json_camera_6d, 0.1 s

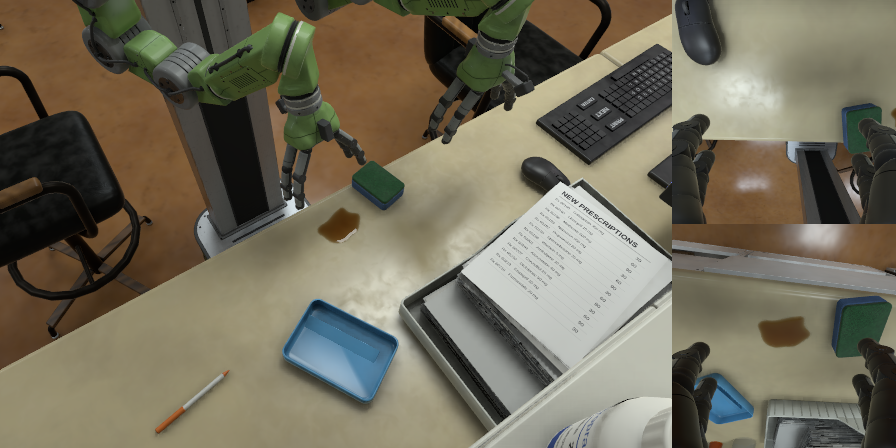R -20 -87 908, 20 69 69, 75 -56 35, 126, tips 18 -74 147, 18 74 147, -18 74 147, -18 -74 147. L 250 -201 916, 0 53 85, -84 46 -29, 126, tips 18 74 147, 18 -74 147, -18 -74 147, -18 74 147. Camera 845, 0 -53 -85
{"right": {"position": [-0.020, -0.087, 0.908], "rotation": [-0.629, -0.453, 0.632, 0.751, -0.563, 0.345], "gripper": 0.126, "thumb": [0.018, -0.074, 0.147], "index": [0.018, 0.074, 0.147], "middle": [-0.018, 0.074, 0.147], "ring": [-0.018, -0.074, 0.147]}, "left": {"position": [0.250, -0.201, 0.916], "rotation": [0.545, 0.711, -0.444, -0.838, 0.463, -0.289], "gripper": 0.126, "thumb": [0.018, 0.074, 0.147], "index": [0.018, -0.074, 0.147], "middle": [-0.018, -0.074, 0.147], "ring": [-0.018, 0.074, 0.147]}}

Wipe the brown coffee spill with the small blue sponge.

{"right": {"position": [0.017, -0.112, 0.941], "rotation": [-0.634, -0.396, 0.664, 0.733, -0.581, 0.353], "gripper": 0.126, "thumb": [0.018, -0.074, 0.147], "index": [0.018, 0.074, 0.147], "middle": [-0.018, 0.074, 0.147], "ring": [-0.018, -0.074, 0.147]}, "left": {"position": [0.250, -0.201, 0.916], "rotation": [0.545, 0.710, -0.445, -0.838, 0.463, -0.289], "gripper": 0.126, "thumb": [0.018, 0.074, 0.147], "index": [0.018, -0.074, 0.147], "middle": [-0.018, -0.074, 0.147], "ring": [-0.018, 0.074, 0.147]}}
